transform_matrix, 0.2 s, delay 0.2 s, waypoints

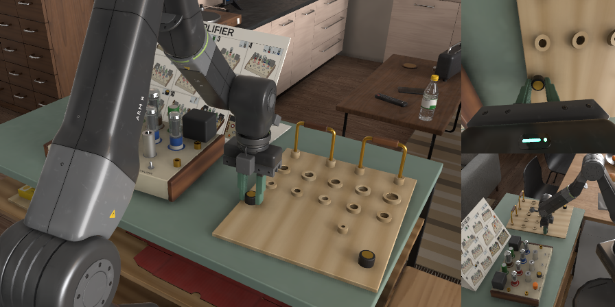R 349 391 25, 0 -1 -100, 85 -52 0, 26. Base. Camera 233 -451 610, 7 87 -49, 100 -8 1
matrix: 0.520 0.854 -0.001 0.349 0.854 -0.520 -0.006 0.391 -0.006 0.002 -1.000 0.025; gripper: 0.026
base: 0.000 0.000 0.000

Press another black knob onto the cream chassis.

matrix: 0.528 0.849 0.001 0.349 0.849 -0.528 -0.001 0.391 -0.001 0.001 -1.000 0.040; gripper: 0.000
